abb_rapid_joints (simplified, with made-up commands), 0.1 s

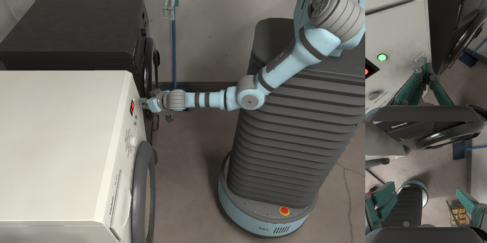R joints 69 0 46 0 -115 0, 552 -212 241, 0 0 -100, 0 -100 0, 120. L joints 27 1 52 47 -37 -59, 587 122 18, 70 -43 -57, -52 -85 1, 0. Torso joints 327. Camera 247 922 785, 16 -68 -71, -97 -23 0
T_ROB_R: MoveAbsJ [69.4,0.0,45.8,0.0,-115.2,0.0], v10, fine, tool0;
T_ROB_R: g_MoveTo 120.0;
T_ROB_L: MoveAbsJ [26.8,1.1,51.8,47.4,-37.4,-59.2], v10, fine, tool0;
T_ROB_L: g_MoveTo 0.0;
Set_torso [326.5];

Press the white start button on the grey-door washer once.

T_ROB_R: MoveAbsJ [70.2,-0.1,44.1,0.0,-114.4,0.1], v80, fine, tool0;
T_ROB_L: MoveAbsJ [28.3,1.3,49.0,48.6,-36.6,-60.7], v150, fine, tool0;
